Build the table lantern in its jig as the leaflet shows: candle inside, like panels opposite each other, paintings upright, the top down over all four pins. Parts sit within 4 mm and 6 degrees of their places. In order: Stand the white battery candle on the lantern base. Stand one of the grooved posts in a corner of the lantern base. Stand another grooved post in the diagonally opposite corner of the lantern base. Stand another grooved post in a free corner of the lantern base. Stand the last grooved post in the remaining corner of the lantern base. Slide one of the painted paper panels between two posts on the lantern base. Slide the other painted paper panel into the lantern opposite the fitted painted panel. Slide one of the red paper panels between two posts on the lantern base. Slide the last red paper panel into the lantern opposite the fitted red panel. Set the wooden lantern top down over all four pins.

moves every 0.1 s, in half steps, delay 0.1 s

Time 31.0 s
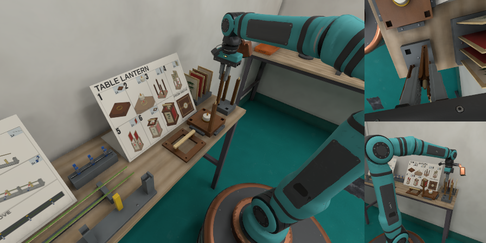C541 R551604446500600501424500565014

R409480442
R407500440500500500500
R429518454
R455530469
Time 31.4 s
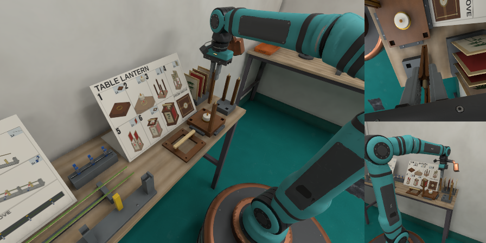C541 R537602438501600501424500565014

R478526483
hold
hold
hold
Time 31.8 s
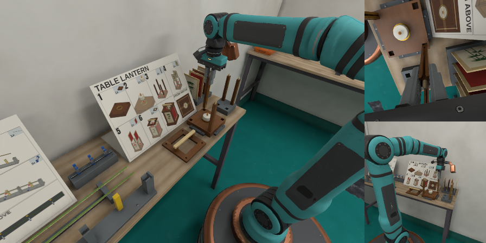C541 R534606436500600501424500565014

hold
R500508498
R500516498
R500520498
R500520498
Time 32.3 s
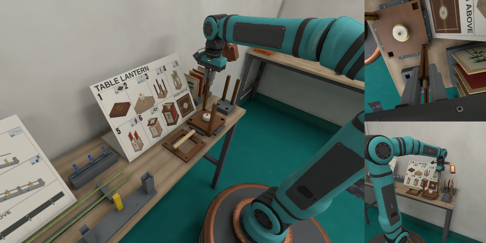C541 R534608436500600500424500565014

R502522498
R502526498
R502526498
R500526498
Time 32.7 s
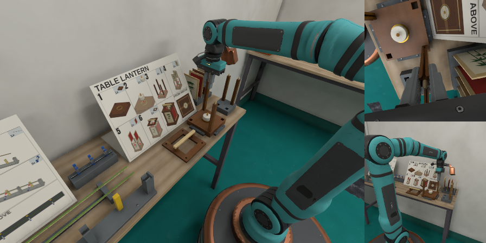C541 R534613436500600500424500565014

R500518498
hold
hold
hold
R502502500500500500512
